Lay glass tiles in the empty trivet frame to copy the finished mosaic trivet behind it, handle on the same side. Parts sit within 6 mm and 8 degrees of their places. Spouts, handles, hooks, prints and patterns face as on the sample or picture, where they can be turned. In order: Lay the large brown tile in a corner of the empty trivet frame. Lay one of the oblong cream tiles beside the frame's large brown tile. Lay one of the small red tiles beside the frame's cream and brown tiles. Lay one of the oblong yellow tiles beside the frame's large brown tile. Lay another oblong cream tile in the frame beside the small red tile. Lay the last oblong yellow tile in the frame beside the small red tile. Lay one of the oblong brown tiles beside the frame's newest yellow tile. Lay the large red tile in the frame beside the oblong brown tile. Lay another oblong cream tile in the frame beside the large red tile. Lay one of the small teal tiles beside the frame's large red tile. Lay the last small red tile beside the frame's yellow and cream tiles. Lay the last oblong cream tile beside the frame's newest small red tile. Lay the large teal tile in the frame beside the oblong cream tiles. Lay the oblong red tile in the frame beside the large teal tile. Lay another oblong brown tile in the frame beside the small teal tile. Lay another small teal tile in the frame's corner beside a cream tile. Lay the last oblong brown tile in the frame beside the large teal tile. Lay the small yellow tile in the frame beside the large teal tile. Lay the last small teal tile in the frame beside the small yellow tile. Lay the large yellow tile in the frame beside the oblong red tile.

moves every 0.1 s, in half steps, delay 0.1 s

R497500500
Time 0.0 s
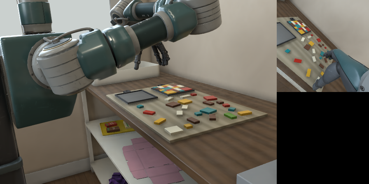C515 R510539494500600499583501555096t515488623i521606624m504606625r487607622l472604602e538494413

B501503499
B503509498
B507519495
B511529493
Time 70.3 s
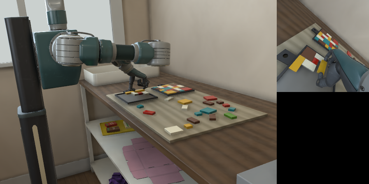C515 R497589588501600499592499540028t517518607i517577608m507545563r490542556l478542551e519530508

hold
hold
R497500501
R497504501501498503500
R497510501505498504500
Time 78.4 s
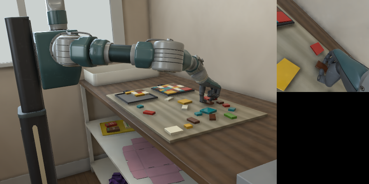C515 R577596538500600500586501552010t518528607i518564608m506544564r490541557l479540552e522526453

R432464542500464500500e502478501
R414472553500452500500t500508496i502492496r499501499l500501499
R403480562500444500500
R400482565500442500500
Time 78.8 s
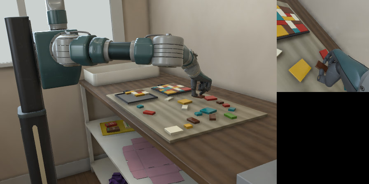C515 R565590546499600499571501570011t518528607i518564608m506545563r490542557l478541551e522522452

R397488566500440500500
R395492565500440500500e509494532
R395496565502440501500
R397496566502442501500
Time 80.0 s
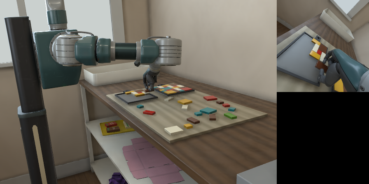C515 R509589583500600499464500593011t518529607i518564608m506545563r490542556l478542551e525526481

R487506507500494500500
R493502502500498500500
hold
hold
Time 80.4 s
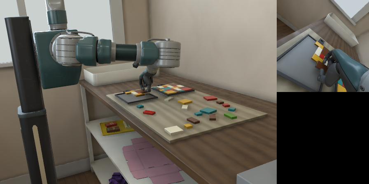C515 R505590585499600500458500591011t518529607i518564608m506545563r490542556l478542551e525528484

R499508502501502503500
R500516500501504504500
R500522500
R498520499499502502500
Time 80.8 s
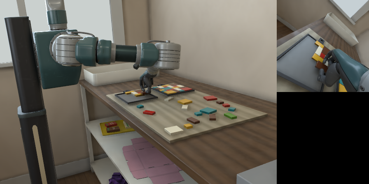C515 R506592585497600500459499591011t518529607i518564608m506545563r490542556l478542551e524530483

R497514503
R498506506
hold
hold
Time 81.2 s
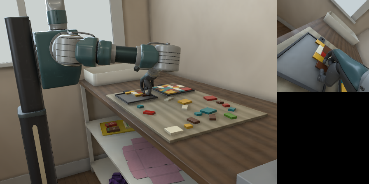C515 R506595585497600500460499591011t518529607i518564608m506545563r490542556l478542551e524532484

hold
Rt500505498i501493497r500501500
Rt500502499i500498499
Rt500499500i500501500r500499500
Rt500498500i500502500r500499500
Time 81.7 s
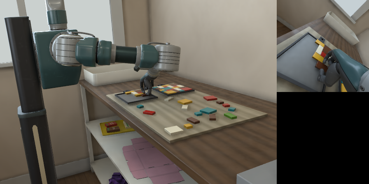C515 R506595585497600500460499591011t518529607i518564608m506545563r490543556l478542551e524532484

hold
Rt500499500m500499503r500499502l500499502
Ri499501500m500499507r500499503l500499503
Rt500501500m500499509r500499507l501498506
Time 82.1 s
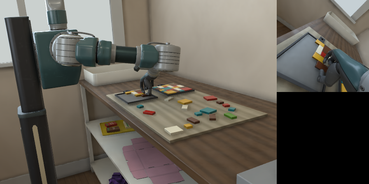C515 R506595585497600500460499591013t518527607i518566608m506544564r490541557l478541552e524532484

Rl500499504
Rm500500504
Rr500500502l500500502
Rr500500502
R499494502t499494500i499505499m500500501r500500502
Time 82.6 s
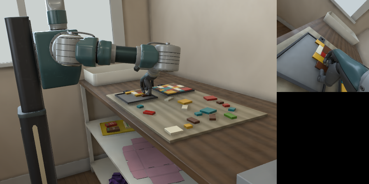C515 R506595585497600500460499591012t518528607i518566608m506543573r490540564l478540557e524532484

R500486500500502500500t498489501i499511499r500500502l501500501
R512480495500510500500t498489502i499511500m500500501
R531480487500522500500t499492500i499508500l500500501
R552482481501536498500l500499501e505472464
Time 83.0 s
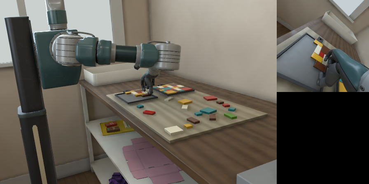C515 R508592585497600500464499593027t516518608i516577608m506543574r490540566l479540558e524530483

R569486476501548498500e504470459
R581488471498556499500e503472459
R587492469498562499500e501474463
R592492468499564497500
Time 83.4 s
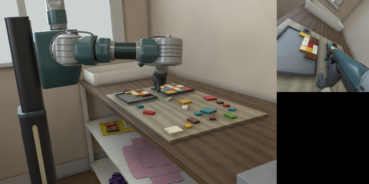C515 R523589579497600501497499600031t516515607i516579608m506543574r490540566l478539559e525525475

R592494468501564498500
R594496469500564500500
R594500467498566499500
R592500468498566499500
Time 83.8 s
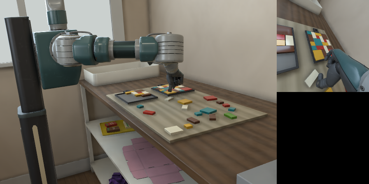C515 R542589572499600501541499591031t516515607i516579608m506543574r490540566l478539559e525522469

R592500468498564499500e501496504
R592502468498564499500
R594504469498564499500
R589510470498564499500
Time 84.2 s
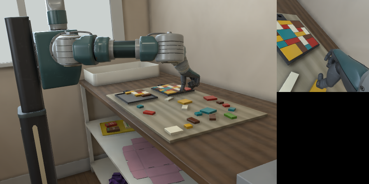C515 R562589565499600500577500564031t516515607i516579608m506543574r490540566l478539559e525522470

R587510471498560499500
R575512474498554499500
R562514478498546499500
R543516484498532499500
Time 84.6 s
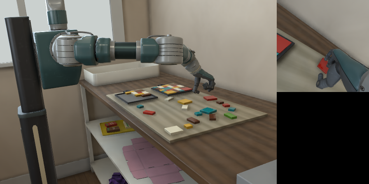C515 R579592559499600500596501528031t516515607i516579608m506543574r490540566l478539559e525524475

R528516490498520499500e498506525
R511512497500510500500
R503504499501504498500
hold
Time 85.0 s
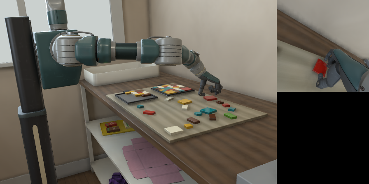C515 R584594557499600499599501515031t516515607i516579608m506543574r490540566l478539559e525526480

hold
R497500501
hold
R497506501
R497512501
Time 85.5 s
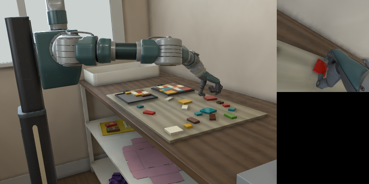C515 R584595557500600499599500515031t516515607i516579608m506543574r490540566l478539559e525526480

R497516501
R497512501
R497506501
hold
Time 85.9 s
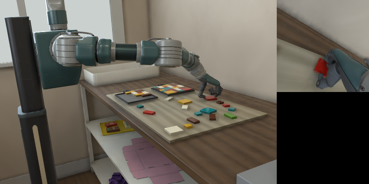C515 R585597557500600499599501515031t516515607i516579608m506543574r490540566l478539559e525527480

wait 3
R496496501
hold
R497496501500502500500
R498498499
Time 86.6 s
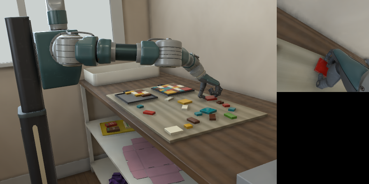C515 R584597558500600499599500515031t516515607i516579608m506543574r490540566l478539559e525527480

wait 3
Rt500503499i500497500
Rt501505499i501495500
hold
Rt500501500i500499500
Rt499505499i500495498m500500499r500500498l501500499
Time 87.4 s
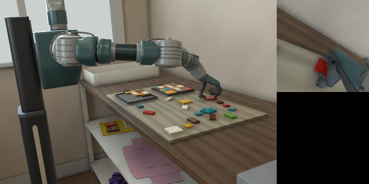C515 R584597557500600499599501514028t517517607i516577608m506543574r490540566l478539559e525527480

Rm500500497r500500497l501500497
Rt500507498i501493498
Ri501492498m500500497r500500497
Rt500507498m500500497r500500497l500500498
Rt500508498i501491498m500500497l500500498
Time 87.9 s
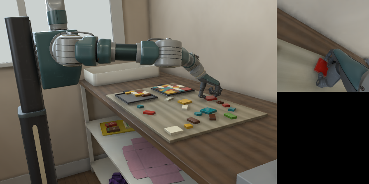C515 R584597557499600499599501514028t517518607i516578608m506544571r490540563l479539556e525527480

Ri502490498m500500497r500500497l501501498
Rt500509498i502489497m500500497l501501498
R497494501
R497486501t500510497m500500497r500501498l500501498
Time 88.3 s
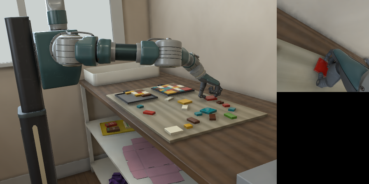C515 R584597557500600499599501514028t517518607i516578608m506544567r490540560l479540554e525527480

R488474505500498500500
R470464507500496500500
R446462512500494500500m500501498r500501498l500501499
R424466516500492500500e502476486
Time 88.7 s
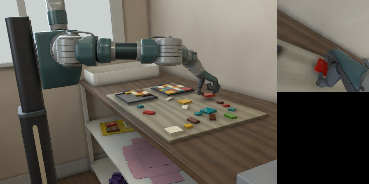C515 R581592558499600499599501516027t517518607i516578608m506544564r490541558l479541552e525525479

R407472521500490500500
R395480526500490500500i501488496r499501499
R389486526500490500500
R389488526500488500500e501492504
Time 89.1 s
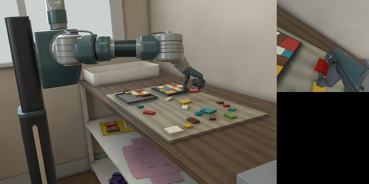C515 R562587563500600500597500522028t517518607i516578608m506545563r490542556l479542551e525522476

R389490526500488500500e500494513
R388494528498488499500e500498521
R387498527499488502500e499500529
R387502527499488502500e499500537
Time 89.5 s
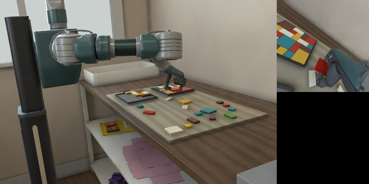C515 R540585568501600500595500530028t517518607i516578608m506545563r490542556l478542551e525520478

R392504524500490500500
R398504524500490500500
R409506522500490500500
R425510518500492500500
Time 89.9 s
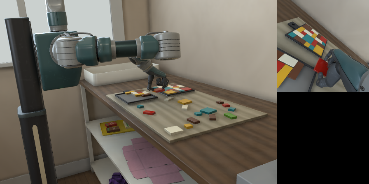C515 R519586573500600500593500537028t517518607i516578608m506545563r490542556l478542551e525521486

R446512512500494500500
R466512508499496502500
R482510505
R491504503
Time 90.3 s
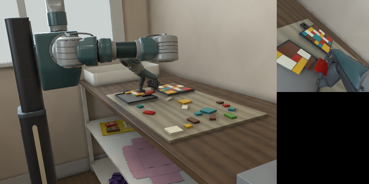C515 R510589575500600500591500541028t517518607i516578608m506545563r490542556l478542551e524524492

hold
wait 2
R500504500504500501500
R500510500506498502500
R498512499508498502500
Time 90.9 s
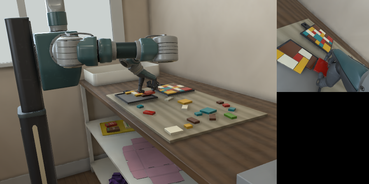C515 R509589576500600501591500541028t517518607i516578608m506545563r490542556l478542551e524525492

R498512499508498502500
R497512501
R499510502504500501500
R497506503
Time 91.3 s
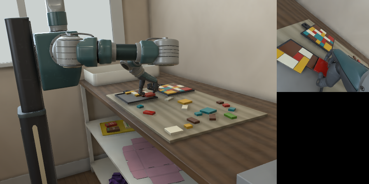C515 R509592575498600505591500542028t517518607i516578608m506545563r490542556l478542551e524528489

R497504503
R495504503
R497506503
R499508502t498510497r500501499l500500499
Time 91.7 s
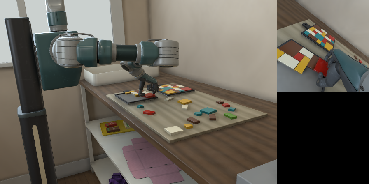C515 R509593576497600506591500542028t517518607i516578608m506545563r490542556l478542551e524529489

R501508503
hold
hold
hold
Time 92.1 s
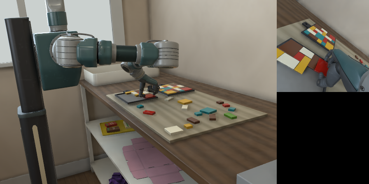C515 R509595576497600506591500542028t515518607i516578608m506545563r490543556l478542551e524530489

Rt500505499i501494499
Rt501500500i500499500
Rt500499500i500501502
R497496501i499502502
R497492501
R497490501t500498501m500500502r500499501l500499501
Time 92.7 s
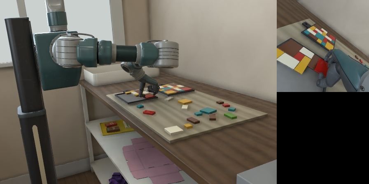C515 R509595576497600506591500542029t516517607i516579610m506545563r490543556l478542550e524530489

R498490499i500499498m500499506r500499502l500499503
Rt500498500r500499505l501498506
Rm500500506r500499504l500500504
Rm500500506r500499506l501500502
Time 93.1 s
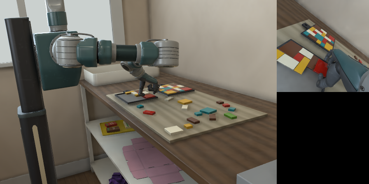C515 R509593576497600506591500542030t516515608i516578609m506544568r490542558l478540553e524529489

Ri500501500r500499505l500500502
Rt500502499i500498500m500500504r500499505l501499504
R501494496499502497500t501508499i501492500
R507486490499504497500t501506500i500499500m500500501
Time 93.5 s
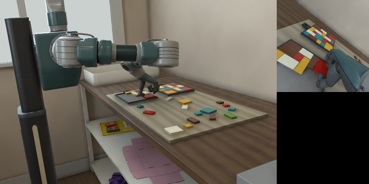C515 R510593576497600506591500542030t516515607i516578608m506544574r490540564l478540557e524529489

R519482474498510499500t501504499i501496498m500500499r500500499l501500500e506482475
R532482458497518501500i500496499m499500500r500500501l500500501e505484464
R547484437498526499500t500502500i501495500r500500501e504488447
R558488424496532499500t500502500i500496501r500500501e504490434
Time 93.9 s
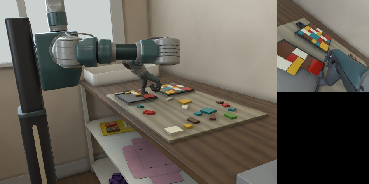C515 R514590571498600505594500535022t517521606i517573607m506544574r490540566l479539559e525526485

R566494412496536499500t500502500i500497500e501488431
R571496409496538501500t500500499i500498499m501500500r500500499l501500500
R573498410496540501500t500504499i501495498m501500498r500500498l501500498
R570502411496540501500t500502500i500499500m501500500r500500499l501500500
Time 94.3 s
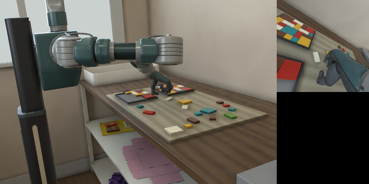C515 R527589554500600504599500512017t517523606i517569607m506544574r490540567l478539560e525524471

R568508412494538498500t500502500i500497500m500500499l500500499e491498436
R564512417496534499500i500502501m500500501r500500501l500500501e489496442
R555514431496528501500e490496457
R542518446496524501500
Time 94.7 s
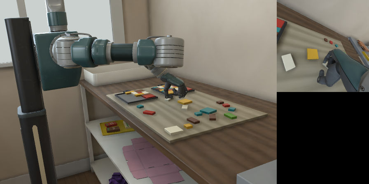C515 R541590536500600501599500486014t517526606i517566607m506544573r490540566l479539559e523524458

R525518466498516499500
R512518481498508499500
hold
R500504500
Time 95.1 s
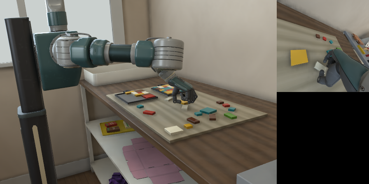C515 R548594527500600499596500474015t517526606i518568607m506544574r490540566l479539560e522525453

hold
hold
hold
R497504501
R497510501
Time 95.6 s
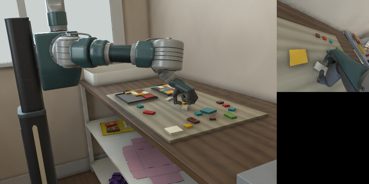C515 R548594527500600499596500474015t517526606i518568607m506544574r490540566l479539560e522525454

R497514501
R497512501
R496508501
hold
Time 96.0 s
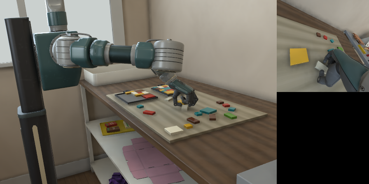C515 R548597527500600499597500474015t517526606i518568607m506544574r490540566l479539560e522527454

hold
hold
Rt501504500i500495500
hold
hold
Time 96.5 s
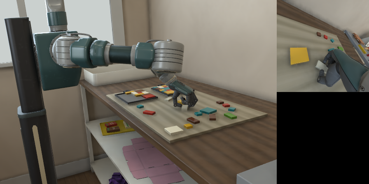C515 R548597527500600499597500474012t517527606i517566608m506544574r490540566l479539560e522527454

hold
Rt500501499i500497499r500500499l500500499
Rt500504498i501495497m500500497r500500497l500500497
Rt500506497i501493496
Ri501493497m500500497r500500497l501500497
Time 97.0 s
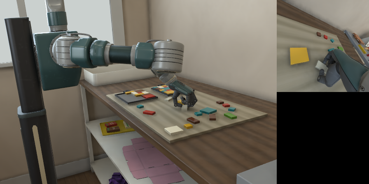C515 R548597527500600499597500474010t517528606i518564608m507544573r490540564l479539558e522527454

Rt501507497i502491497m500500497r500500497l501501497
Rm500500497r500500497
Rm500500497r500500497l500501498
Rm500500497r500500497l500500498
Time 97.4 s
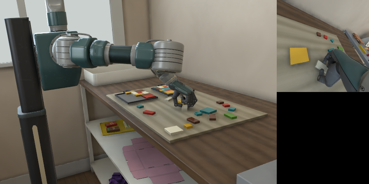C515 R548597527500600499597500474010t518529606i518564608m507544569r490540561l479540555e522527454

hold
R497498501m500500497r500501497l500501498
R497490501
R494480505t500507497m500500497l500501498
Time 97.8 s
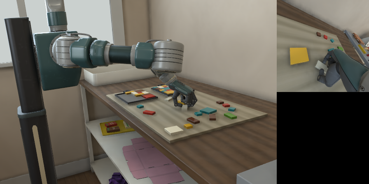C515 R548597527500600499597500474010t518529607i518564608m507544566r490540558l479541552e522527454

R483468515500494500500
R467464532500488500500m500501498r499501499
R448464551501480498500e509482532
R433472567501474498500
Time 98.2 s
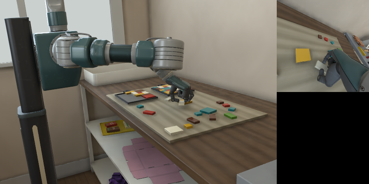C515 R544591531500600499598500479010t518529607i518564608m507544563r490541556l478541551e522525455

R421480576500470500500r500502499
R418484581500468500500
R415490582500468500500e508500574
R415492584500468500500e506496580
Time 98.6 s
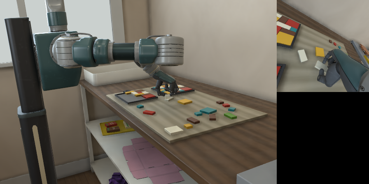C515 R528587547500600499600500500010t518529607i518564608m507545563r490543556l478541551e525524466

R415496584500468500500e501502584
R415500582500468500500e497504581
R418502579500468500500e494502580
R422508574500470500500
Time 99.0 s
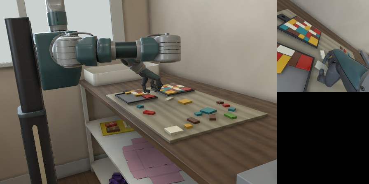C515 R512587564501600499597500523010t518529607i518564608m507545563r490543556l478541551e525524484

R434508563500474500500
R448510551500480500500
R466512533500488500500
R479512519502492501500
